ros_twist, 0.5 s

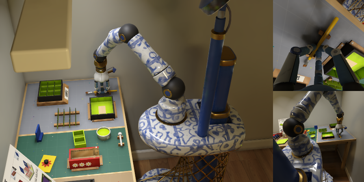R 392 -376 24, 0 1 -100, -1 100 1, 4, tips 0 -16 147, 6 4 146, -6 4 146. Base. Camera 423 1366 1331, -11 -79 -60, -99 13 1

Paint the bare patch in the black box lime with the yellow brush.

twist: {linear: {x: 0.003, y: 0.054, z: 0.136}, angular: {x: 0.02, y: 0.03, z: -0.05}}
gripper: {position: 0.000}
thumb: {thumb_x: 0.000, thumb_y: 0.000, thumb_z: 0.000}
index: {index_x: 0.000, index_y: 0.000, index_z: 0.000}
middle: {middle_x: 0.000, middle_y: 0.000, middle_z: 0.000}
cmd_vel: {linear: {x: 0.000, y: 0.000}, angular: {z: 0.000}}
